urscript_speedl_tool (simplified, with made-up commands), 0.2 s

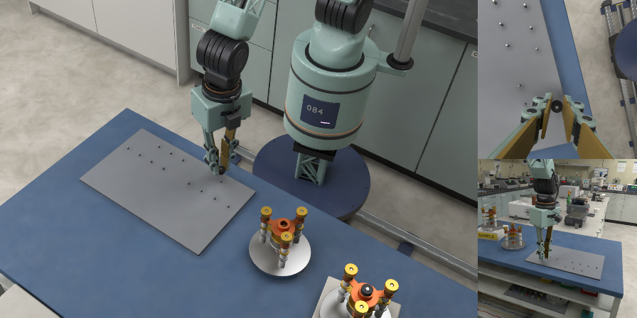R -9 1021 948, -1 100 0, 84 1 54, 20. Base. Camera 1939, 3 73 69, 100 -4 0

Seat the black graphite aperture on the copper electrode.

speedl(in_tool([-0.112, 0.000, -0.162, -0.02, 0.00, -0.26]), a=5)
rq_move(255)
set_base([0.000, 0.000, 0.00])
